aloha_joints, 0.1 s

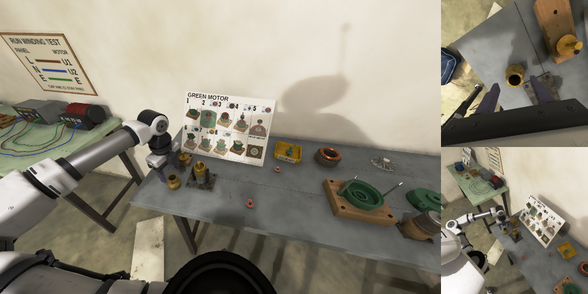R joints -87 103 83 118 75 90 -94, 619 187 82, 0 1 -100, 88 -47 0, 64. Torso joints 530. Base. Camera 254 -1 530, 75 -1 -66, -1 -100 0
[-1.513, 1.804, 1.451, 2.057, 1.315, 1.569, -1.640, 0.58, 0.530, 0.000, 0.000, 0.000]

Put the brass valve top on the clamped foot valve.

[-1.512, 1.793, 1.473, 2.065, 1.336, 1.554, -1.644, 0.58, 0.530, 0.000, 0.000, 0.000]
